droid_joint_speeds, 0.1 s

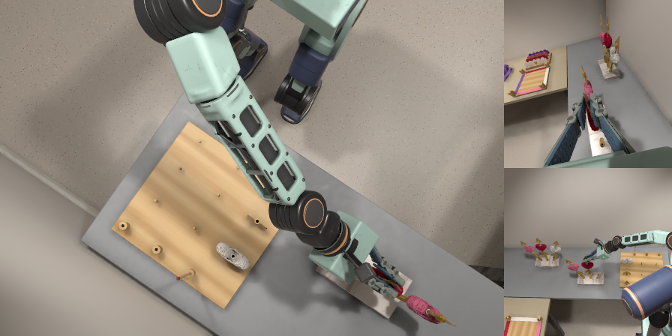R joints 2 50 54 101 15 16 104, 434 509 1042, -1 77 -64, 100 3 1, 10. Torso joints 410. Base. Camera 516 261 2158, -10 -6 -99, -57 82 0

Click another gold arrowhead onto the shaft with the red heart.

[0.00, -0.02, -0.01, 0.00, 0.01, 0.04, 0.03, 0.76, 0.000, 0.000, 0.000, 0.00]
